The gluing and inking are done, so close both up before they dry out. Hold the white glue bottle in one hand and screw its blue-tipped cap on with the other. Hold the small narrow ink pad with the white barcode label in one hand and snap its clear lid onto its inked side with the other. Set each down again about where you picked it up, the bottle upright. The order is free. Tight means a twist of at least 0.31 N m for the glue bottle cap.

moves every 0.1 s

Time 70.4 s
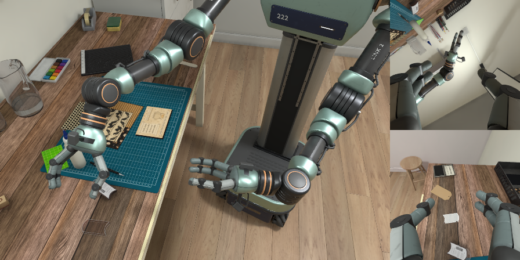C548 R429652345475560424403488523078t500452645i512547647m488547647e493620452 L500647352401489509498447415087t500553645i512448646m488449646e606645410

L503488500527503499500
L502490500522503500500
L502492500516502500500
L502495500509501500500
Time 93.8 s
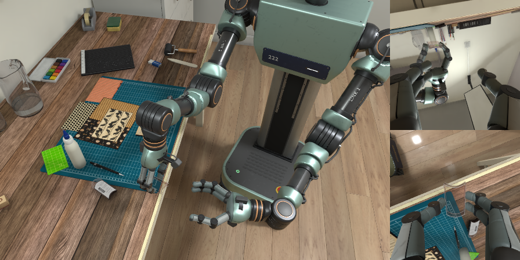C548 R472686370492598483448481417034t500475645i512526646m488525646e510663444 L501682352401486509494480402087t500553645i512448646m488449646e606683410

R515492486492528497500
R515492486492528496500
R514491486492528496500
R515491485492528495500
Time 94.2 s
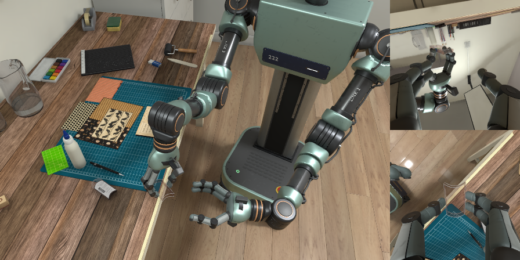C548 R477684364489596476418477447034t500475645i512526646m488525646e515663442 L501682351401486509494480402087t500553645i512448646m488449646e606683410

R515491485492527495500
R515492485491527495500
R514492487491526494500
R513493488492524494500
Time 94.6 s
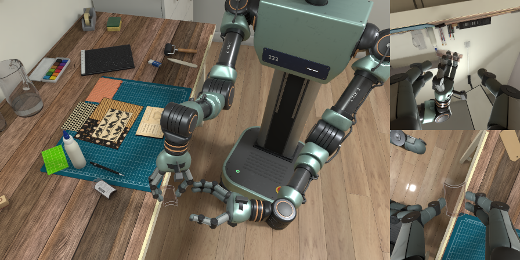C548 R483680357485594469403480485034t500475645i512526646m488525646e520662440 L501682351401486509494480402087t500553645i512448646m488449646e606683410

R510494490493519495500
R508496493495514497500
R504497497497508498500
hold
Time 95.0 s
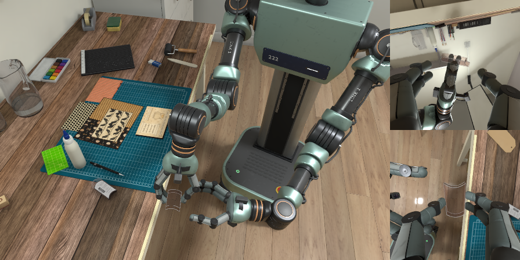C548 R486679353483592466401485507034t500475645i512526646m488525646e523662439 L501682351401486509494480402087t500553645i512448646m488449646e606683410

R500499501
hold
L499498501
L491497502
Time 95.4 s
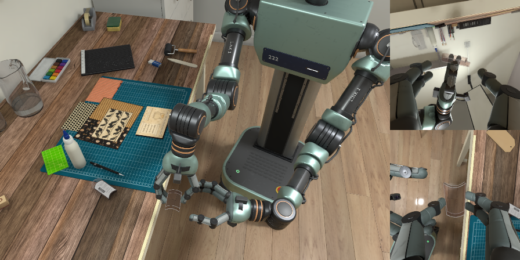C548 R486679353483592466401485507034t500475645i512526646m488525646e523662439 L500682351401486509494480402087t500553645i512448646m488449646e606683410

L482496503
L476496504
L476495504499501500500
L479495503
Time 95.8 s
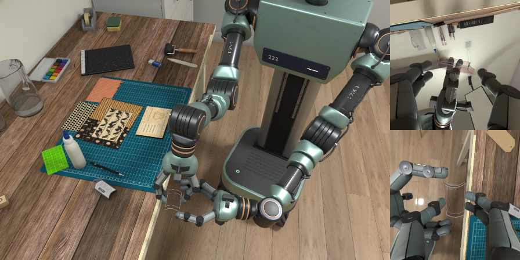C548 R486679353483592466401485507034t500475645i512526646m488525646e523662439 L491680353402486510493479402087t500553645i512448646m488449646e600677408

L485496502499500501500
L493498502
hold
hold
hold
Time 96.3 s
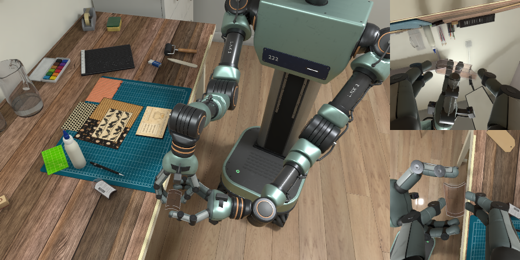C548 R486679353484592466401485507034t500475645i512526646m488525646e523662439 L488680353402485510493479402087t500553645i512448646m488449646e597673406

Lt500486500i500519500m500519500
Li500522500m500519501
Li500521500m500519501
L501498501t500492500i500520499m500517501
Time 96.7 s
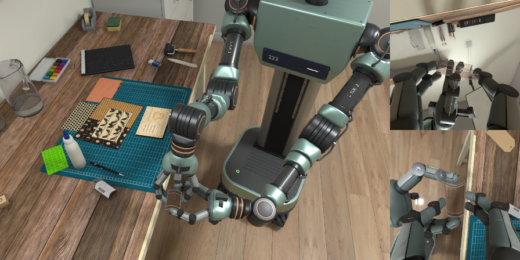C548 R486679353483592465401485507034t500475645i512526646m488525646e523662439 L488680353402485510493479402064t500544645i512460647m488468647e597674406

Lt500489499i500522497m500517499
Lm500517499
Lm500517497
Lm500515497
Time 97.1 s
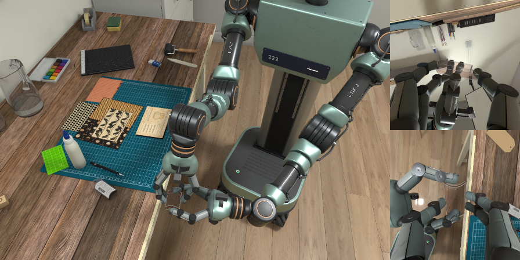C548 R486679353483592465401485507034t500475645i512526646m488525646e523662439 L488680353402485510493479402053t500544645i512460648m488488646e597674406

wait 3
Rt500507498i500495499m500495499
Rt500502500i500498500m500498500
Rt500499500i500501500m500501500
Rt500498500i500502500m500502500
Rt500497500i500503500m500503500
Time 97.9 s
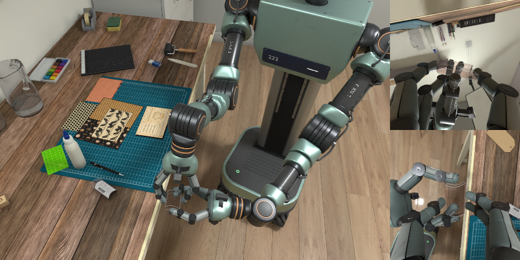C548 R486679353484592466401485507037t500473645i512528647m488527647e523662439 L488680353402485510493479402049t500544645i512460648m488495644e597673406

Rt500496500i500504500m500504500
Rt500494500i500505500m500505500
Rt500495500
Ri500502500
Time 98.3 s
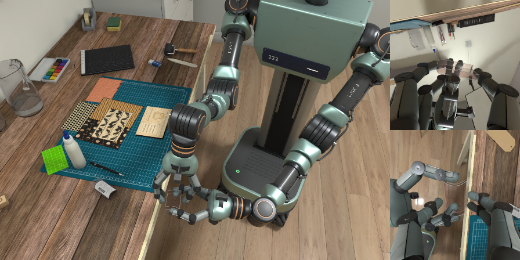C548 R486679353484592466401485507048t500467645i512533647m488532647e523662439 L488680353402485510493479402049t500544645i512461648m488495644e597673406

Rt500498500
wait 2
R501497502
R502488505
R503479509500501500500
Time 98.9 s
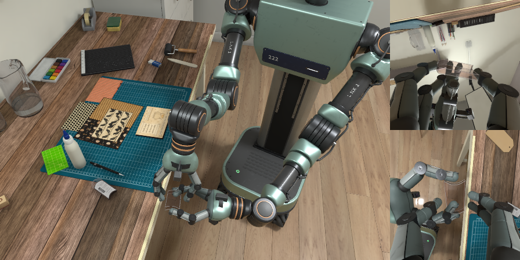C548 R486676354483592465401485507049t500466645i512533647m488533647e523662439 L487680353402485510493479402049t500544645i512461648m488495644e597673406

R497477513500508497500
R488482515499516494500
R478494514498523491500
R473505512497526490500 L500499501499500500500
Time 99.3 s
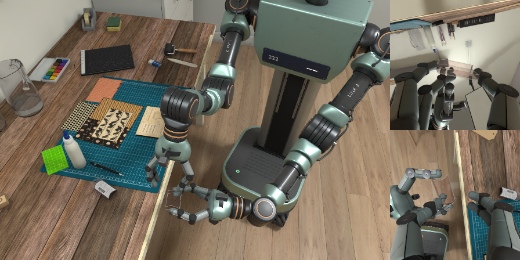C548 R480671360484593468405495532049t500466645i512533647m488533647e519660439 L488680353402485510493479402049t500544645i512461648m488495644e597673406

R471510511497528489500 L501500501493499500500
R471511510497528489500 L502500501485498500500
R471510510498528490500 L502502501476497500500
R471511511498529491500 L502503500470496501500
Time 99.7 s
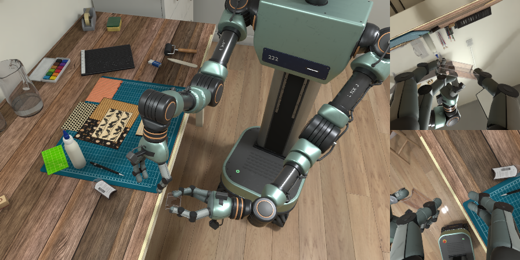C548 R468676364486595471426510567050t500466645i512533647m488533647e510660442 L488681353401488510496455411049t500544645i512461648m488495644e597674406

R471510510498529491500 L502504500466496501500
R471510510497529491500 L503504500465496501500
R471509510497529491500 L503503500465496501500
R472511511498529491500 L503504500465496501500
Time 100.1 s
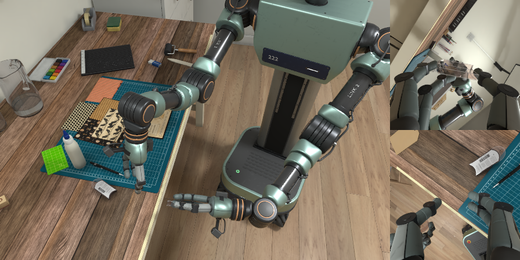C548 R455681368487595473462520590050t500466645i512533647m488533647e502658446 L488683352401491510502418443049t500544645i512461648m488495644e598674406

R471510511498529491500 L502503500465497501500
R471510511498530492500 L502504500464497500500
R471510510498529492500 L503503500465497500500
R472510510498528492500 L503504500465498501500
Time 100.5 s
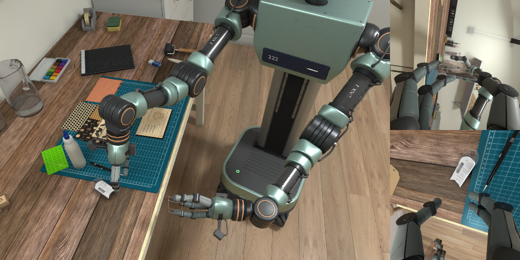C548 R445685372488596476499524597050t500466645i512533647m488533647e495653448 L488685352401495509504401484049t500544645i512461648m488495644e598675406

R473509510498528493500 L503503499465498501500
R475509510499527494500 L503503499465498501500
R481506508499521495500 L503503500465499500500
R486503506499515496500 L503504500464499500500
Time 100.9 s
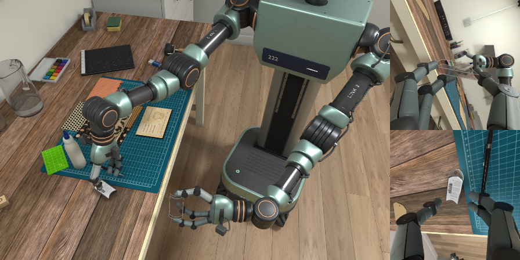C548 R433690375489597479539524589050t500466645i512533647m488533647e490646449 L489688351400499509504409540049t500544645i512461648m488495644e599675406

R494501503499508498500 L503504500465499501500
L504504499465500501500
R502499502 L504504499466500500500
L503503499465500500500
